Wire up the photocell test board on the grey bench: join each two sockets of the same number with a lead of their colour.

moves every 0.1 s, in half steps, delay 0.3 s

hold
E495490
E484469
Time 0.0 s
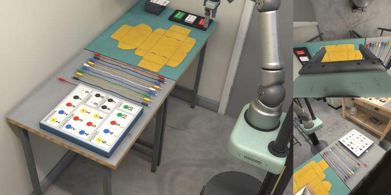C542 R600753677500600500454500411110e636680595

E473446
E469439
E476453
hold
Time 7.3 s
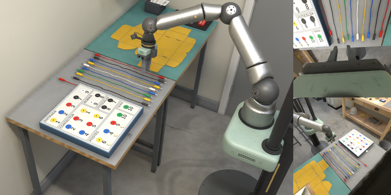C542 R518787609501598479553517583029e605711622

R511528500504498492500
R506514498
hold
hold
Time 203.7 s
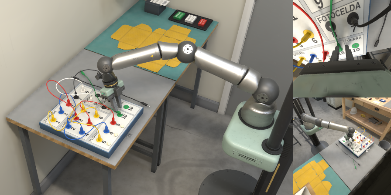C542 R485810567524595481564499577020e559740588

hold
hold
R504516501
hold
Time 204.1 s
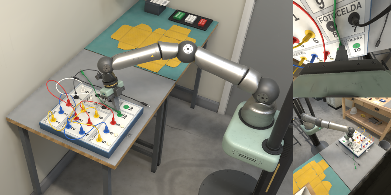C542 R484810566522595480565500576000e560740589

hold
R503506501499498498510
R501494502499498498517
R499472503
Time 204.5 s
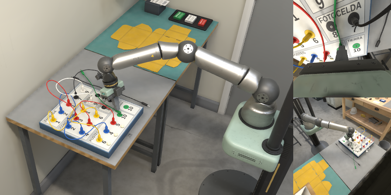C542 R484810566522595480565501576000e560740589

R497446503500500500503
R497434503
R500436500
R502452499
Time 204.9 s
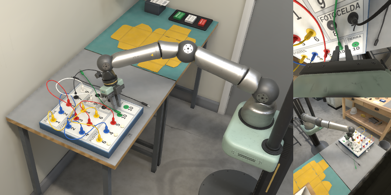C542 R484806567523595480564500577020e560739588

R502470499
R502486499
hold
R500498500
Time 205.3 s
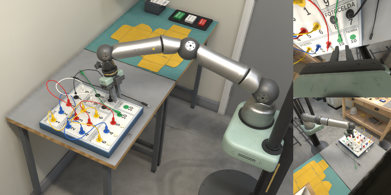C542 R484794567523595480564500576020e560734586

hold
R500500500
hold
R500504500
R499514498499496496500
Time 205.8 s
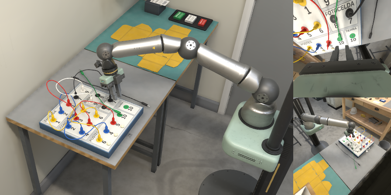C542 R484793567523595480564500577020e561734586

R499530496495490493500
R497554491495484491500
R496568489492482490500
R500566487495486491500
R504554492498490494500
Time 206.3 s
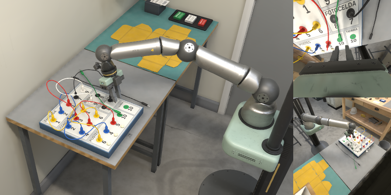C542 R484795567525595480563500578020e559737584

R506534498
R503522497
R502508499
hold
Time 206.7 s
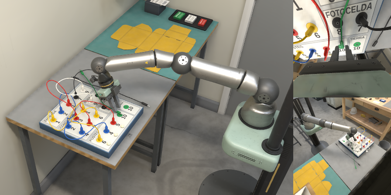C542 R484809564534592479553500585020e554749578

R500500500
R500500500500500500480
hold
R500500500
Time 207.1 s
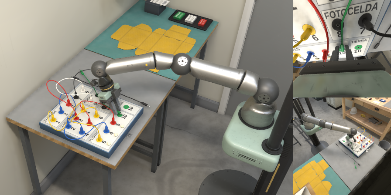C542 R484812564535591479552500585020e554750579

hold
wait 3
Re500510506
hold
hold
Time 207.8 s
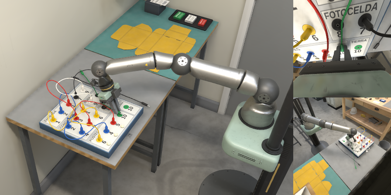C542 R484812564535591479552500585011e554750579

R504494499
R511484494e508486523
R519472489
R526466483501500502500
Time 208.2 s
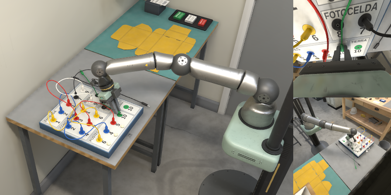C542 R484812564535591479552500585011e554751580

R537468479502500506500
R546472475503498508500
R556474472505498509500
R562474466506498513500
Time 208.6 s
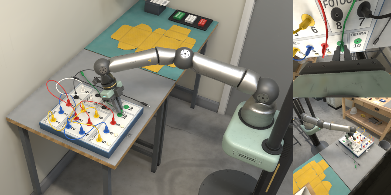C542 R488807561534592480552499585011e558745586

R570474463506498513500
R572472462506498513500
R571472461509496514500
R572470462510496516500
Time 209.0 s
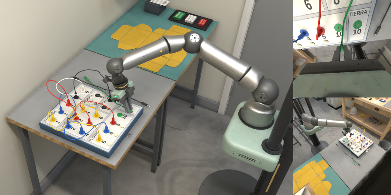C542 R500801555527595484551500586011e567730598

R569466466511496519500e556428502
R565464469512494523500
R565460469514494527500
R563458469515494531500
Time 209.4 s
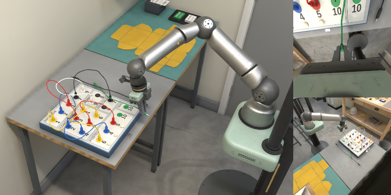C542 R516795547516598491549500587011e579714601

R563456469515494531500
R560456471515494531500e582422455
R544456480516494535500e587428446
R525454493518494540500e592432436
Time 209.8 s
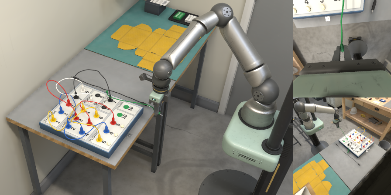C542 R530786540495600502545500589011e594696597

R501452508521494543500e592440430
R479454520520494546500e584452424
R471456521518496545500e572464428
R473458520516496541500e556474436
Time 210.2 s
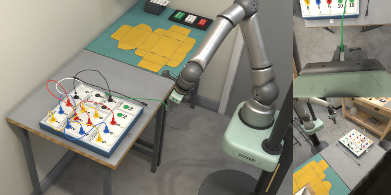C542 R540776536468594514541500591011e614679585

R475462519516496539500e540484452
R479466518514496535500e526492470
R480468515514496533500e515496482
R482468515512498530500e508498487
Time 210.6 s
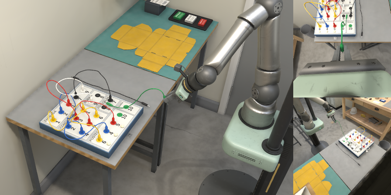C542 R535767540439575525538500593011e630670570

R483470512510498528500e506498485
R485474512509498525500e502498482
R490482508507498519500e501498485
R495488504504498511500e502498489
